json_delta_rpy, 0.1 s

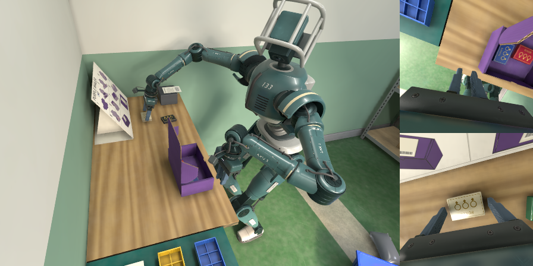R 587 -370 28, 26 0 -96, -1 -100 0, 94. L 388 285 138, 14 2 -99, 14 -99 0, 21. Base. Camera 685 801 832, -28 -73 -63, -95 31 6

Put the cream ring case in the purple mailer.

{"right": {"position": {"x": -0.4, "y": 0.0, "z": -0.5}}}
